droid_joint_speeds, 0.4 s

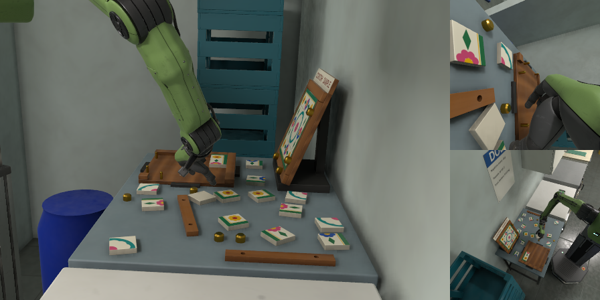R joints -53 58 82 35 -12, 231 -457 896, 60 -21 -77, 42 90 8, 41, tips 15 9 124, 15 86 125, 7 43 74, -10 40 66. Torso joints 882. Base. Camera -791 -882 1283, 91 32 -27, 34 -94 3

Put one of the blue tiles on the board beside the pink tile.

[-0.05, 0.00, -0.07, 0.13, -0.17, 0.57, 0.000, 0.000, 0.000, 0.000, 0.000, 0.000, 0.000, 0.000, 0.000, 0.000, 0.000, 0.000, 0.000, 0.000, 0.000, 0.000]
